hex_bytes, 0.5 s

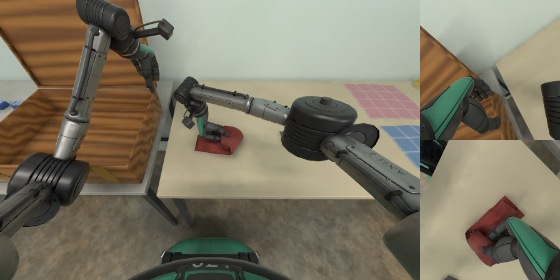R 54 453 368, 88 47 -4, -47 88 2, 4, tips 17 35 125, 21 55 127, 1 53 125, -12 47 122, -28 49 109. L -181 281 450, -1 100 0, 6 0 -100, 51, tips 15 -14 124, 21 -79 125, 4 -80 125, -12 -80 121, -27 -82 109. Base. Head 0 45. Camera 1286, 0 79 61, 100 0 0

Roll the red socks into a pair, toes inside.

7F98407FF750818806CAA7AC54195F8219F28A67F794084D8078CA8037FC8D980380080080080080080078F800800800800800800800800800800800800800800800800800800800800
